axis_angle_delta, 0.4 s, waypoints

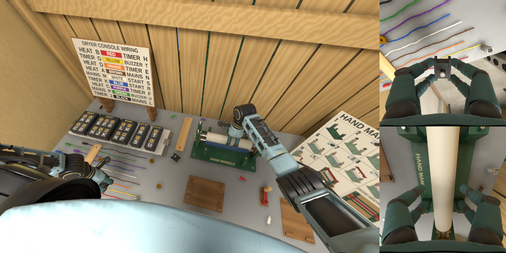R 522 -108 950, 0 0 -100, 100 1 0, 62, tips 19 -39 131, 19 39 131, -19 39 131, -19 -39 131. L 169 434 926, 0 0 -100, -37 -93 0, 26, tips 18 21 131, 19 -22 131, -19 -21 131, -19 21 131. Base. Camera 120 19 1617, 53 13 -84, 24 -97 0

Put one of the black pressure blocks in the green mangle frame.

right position: 0.0 -7.5 3.1; rotation: -0.24 0.91 -0.32 0.2; gripper: 6.2; thumb: 0.0 0.0 0.0; index: 0.0 0.1 0.0; middle: 0.0 0.0 0.0; ring: 0.0 0.0 0.0
left position: 9.7 -6.3 4.8; rotation: 0.00 0.00 -1.00 35.0; gripper: 1.2; thumb: 0.0 -1.1 -0.3; index: 0.0 2.0 -0.7; middle: 0.0 2.1 -0.8; ring: 0.0 -1.9 -0.7
base: 0.0 0.0 0.0
